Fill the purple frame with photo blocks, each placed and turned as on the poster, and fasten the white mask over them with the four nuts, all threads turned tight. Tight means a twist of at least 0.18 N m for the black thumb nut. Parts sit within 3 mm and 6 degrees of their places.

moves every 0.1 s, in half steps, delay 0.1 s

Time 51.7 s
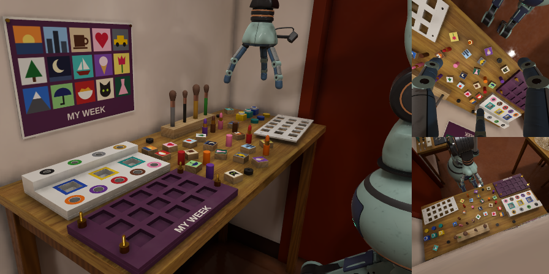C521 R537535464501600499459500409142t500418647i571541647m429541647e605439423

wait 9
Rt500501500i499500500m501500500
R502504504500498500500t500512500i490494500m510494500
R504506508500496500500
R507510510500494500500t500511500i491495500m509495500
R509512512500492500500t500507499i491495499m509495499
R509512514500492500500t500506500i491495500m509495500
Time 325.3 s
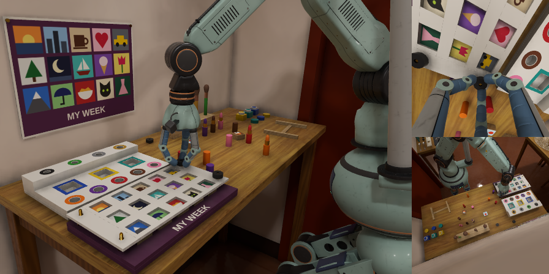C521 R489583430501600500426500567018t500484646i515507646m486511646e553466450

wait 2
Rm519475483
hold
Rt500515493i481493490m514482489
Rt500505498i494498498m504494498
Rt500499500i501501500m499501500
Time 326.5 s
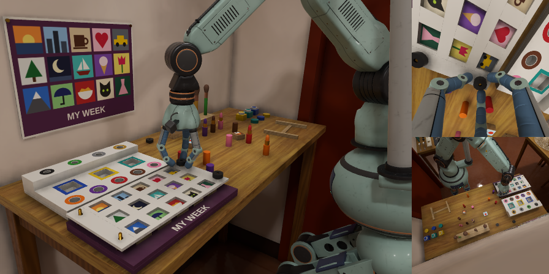C521 R489583430501600500424500565041t500470647i525513646m476516647e553466451

Rt500465500i532519500m468517500
hold
hold
hold
hold
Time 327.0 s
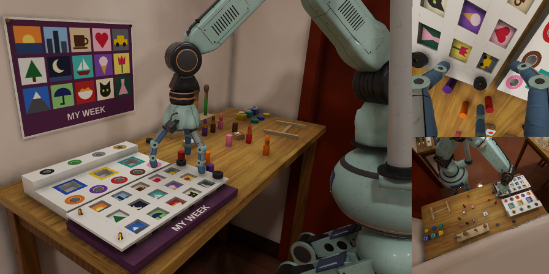C521 R489583430501600500424500565122t500430647i560534647m440535647e553466450

hold
hold
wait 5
R500496500
R500480500
R500462500
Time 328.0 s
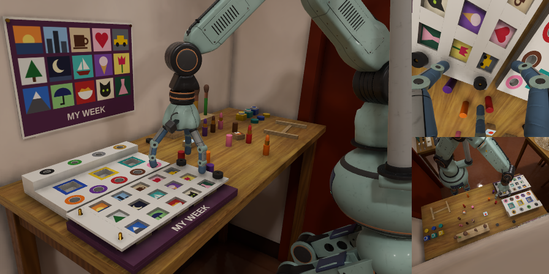C521 R489582430501600500424500565123t500430647i560534647m440535647e553466451

R500450500
R500444500
R500450500
R500464500
R500482500
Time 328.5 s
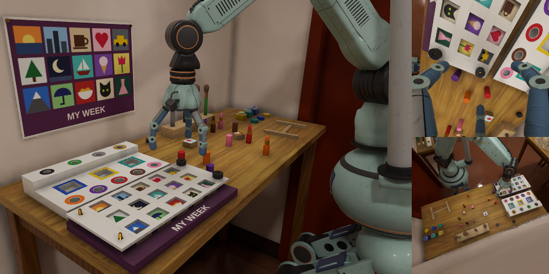C521 R489571430500600500424500565123t500430647i560534647m440535647e558461452

hold
hold
hold
B500502500
B500506500
B500513500
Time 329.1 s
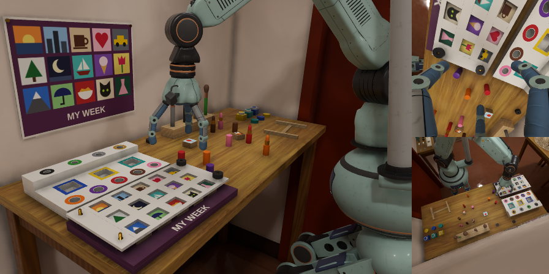C521 R489567430501600500424500565123t500430647i560534647m440535647e559460452

B500519500
B499525500
B499529500
B500532500
B500533500
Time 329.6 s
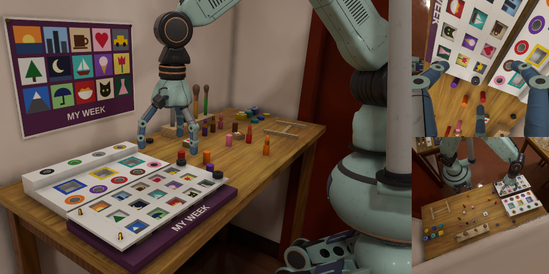C521 R483567420501600500424500565123t500430647i560534647m440535647e553460442

B500534500
B499534500
B499532500
B500529500
B500524500
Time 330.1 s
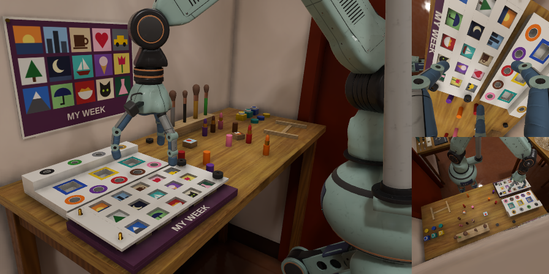C521 R473567404501600500424500565123t500430647i560534647m440535647e543460427

B500519500
B500513500
B500506500
hold
hold
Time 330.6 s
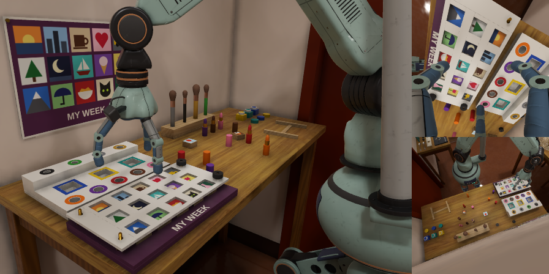C521 R467567397501600500424500565123t500430647i560534647m440535647e538460419

hold
hold
hold
hold
R494496526500486500500
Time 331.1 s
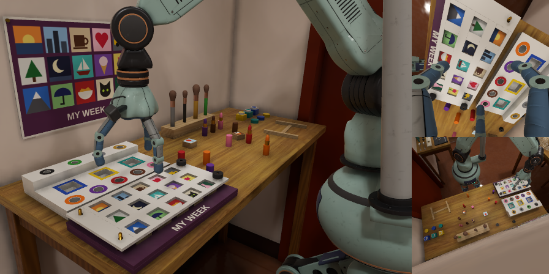C521 R468567397501600500424500565123t500430647i560534647m440535647e538460419

R482492556500466500500
R475492583500446500500
R472498599502430501500
R470500602502420501500
R471500598503418500500
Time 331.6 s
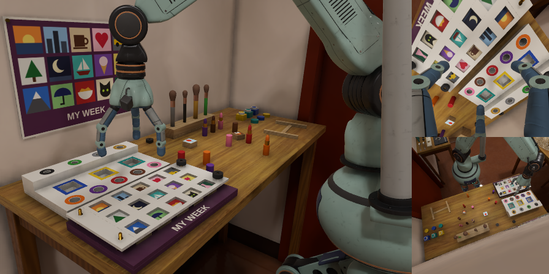C521 R462566413500600500405500532123t500430647i560534647m440535647e537461425

R472500594503418500500
R474500590503418500500
R474500590502418501500
R476500589502418501500
R474500590502418501500
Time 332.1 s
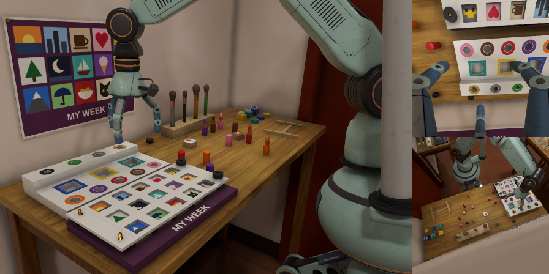C521 R454566439500600500410500457123t500430647i560534647m440535647e532466435

R473502592503418500500
R470506595503418500500
R472518596503420500500
R479550576502430501500
R485574550502442501500
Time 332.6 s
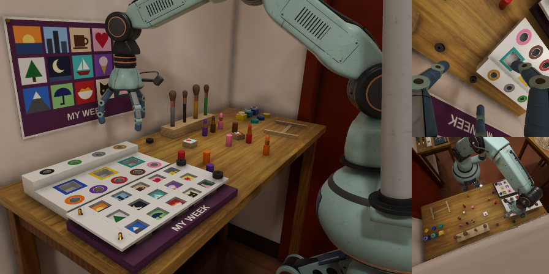C521 R446568465500600500466500406123t500430647i560534647m440535647e526477445

R492566522502466501500
R498546506
R500530500
R501520498
hold
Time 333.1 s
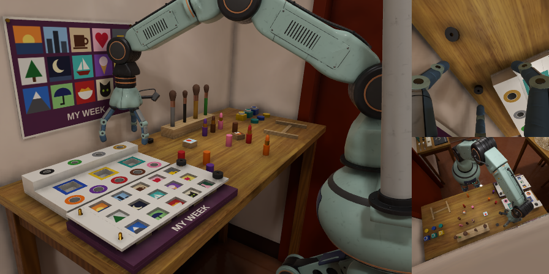C521 R444583472500600500493500400123t500430647i560534647m440535647e521486450

R500502500
hold
hold
R496502502
R493506502
R492514504
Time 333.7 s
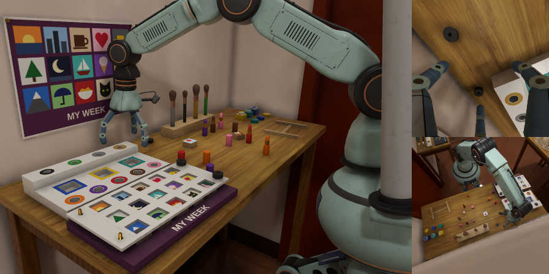C521 R444584472499600500493500400123t500430647i560534647m440535647e521487450

R493522502
R496524502
R500526500
R500524500
R500518500
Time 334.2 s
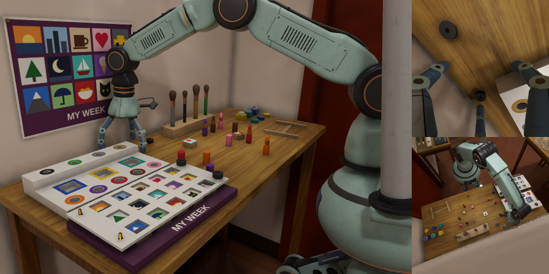C521 R442590472500600500493500400123t500430647i560534647m440535647e519491450

R500508500
hold
R500500500
hold
Rt500507500i495498500m504497500
Rt500513500i490494500m510494500
Ri490494500
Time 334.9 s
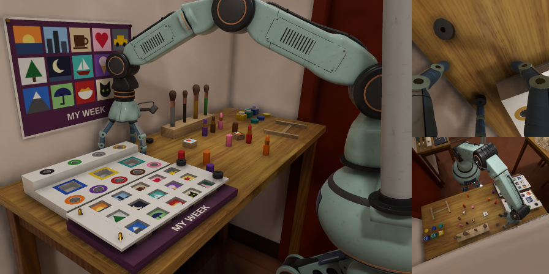C521 R442592472499600500493500400122t500431647i560534647m440535647e518492450

Rt500508500i490494500m510495500
Ri490494500m510494500
Rt500503500i490495500m510494500
Rt500505500i496498500m504498500
Rt500507500i496498500m504498500
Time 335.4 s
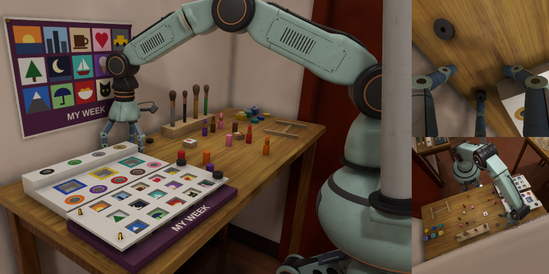C521 R442592472499600500493500400090t500444647i545525647m455526647e518492450

Rt500499500i499499500m501499500
Rt500501500i493496499m507496499
Rt500504500i499499500m502499500
Rt500504500i497498500m503498500
Rt500504500i502501500m498501500
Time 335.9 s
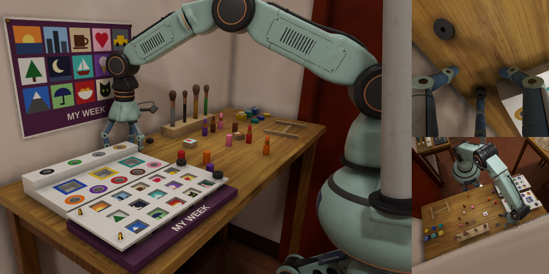C521 R442592472499600500493500400078t500448647i539522646m461523646e518492450

Rt500502500
Rt500502500
Ri501501500
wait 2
Rt500512500i490494500m510494500
hold
Rt500512500i490494500m510494500
Rt500513500i490494500m511494500
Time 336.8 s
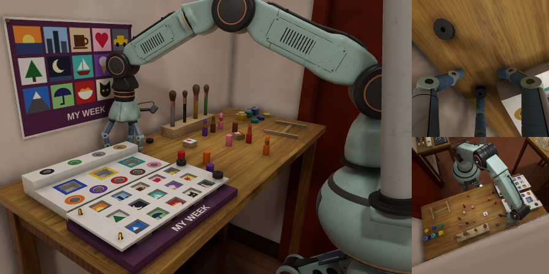C521 R442592472499600500493500400063t500461647i535520647m465520647e518492450

Rt500511500i490494500m511494500
Rt500503499i496498499m504498499
Rt500507497i491495497m508495497
Rt500502500i499500500m501499500
Rt500506499i495498499m505497499
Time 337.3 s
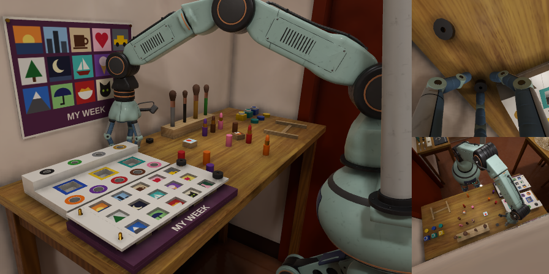C521 R442592472499600500493500400039t500473646i524514646m476514646e518492450

Rt500506499i494497498m507496498
Rt500499500i500500501m501500500
Rt500502499i497498499m503498499
Rt500496501i503502502m496502502
R500502500
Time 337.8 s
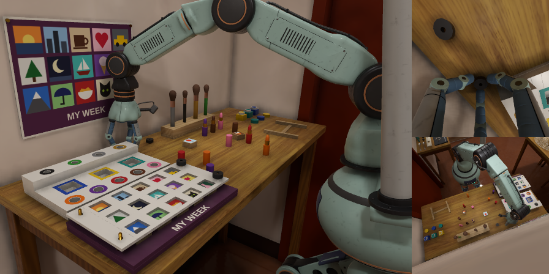C521 R442592472499600500493500400027t500478645i519511645m482511645e518492450

Rt500497502
hold
hold
Rt500505500i497498500m504498500
Rt500506500
hold
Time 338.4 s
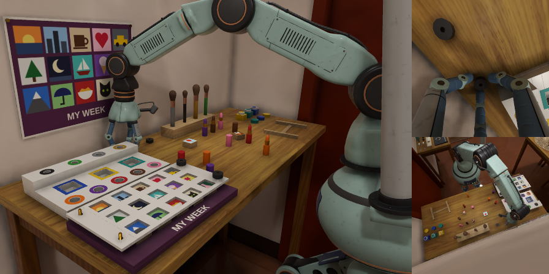C521 R442592472499600500493500400030t500477647i520512646m480511646e518492450

Rt500506499i497498500m504498500
Rt500506500i497498501m504498501
Ri497498500m504498500
Rt500501499i498499499m502499499
Rt500504497i494496496m506496496
